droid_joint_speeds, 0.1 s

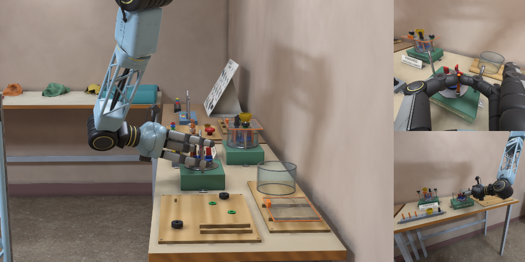R joints 61 106 9 113 119 86 -129, 493 -122 112, 96 11 -24, 11 -99 0, 1, tips 0 -14 158, 30 106 172, 0 10 160, -30 95 176. Torso joints 909. Camera 5 -1648 484, 31 93 -20, 95 -31 0

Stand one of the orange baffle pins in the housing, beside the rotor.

[-0.08, -0.07, -0.12, -0.14, -0.32, -0.09, 0.21, 1.00, 0.000, 0.000, 0.000, 0.000, 0.000, 0.000, 0.000, 0.000, 0.000, 0.000, 0.000, 0.000, 0.000]
